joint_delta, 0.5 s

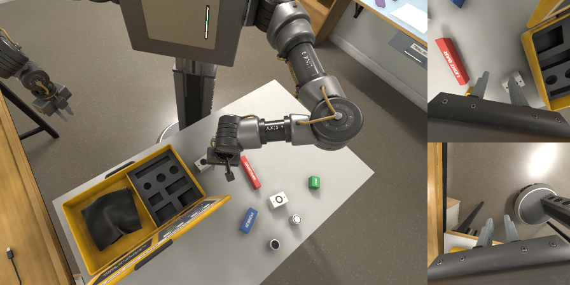R joints 95 71 -124 132 -67 -17 71, 319 -421 149, 0 0 -100, -97 25 0, 24. L joints 86 28 -114 118 -68 -15 4, 410 195 119, 0 0 -100, 10 -99 0, 42. Torso joints 846. Camera 720 153 875, -48 0 -88, -15 98 9

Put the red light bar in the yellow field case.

R498499500498502499498500 L487718464564536447574500 T501
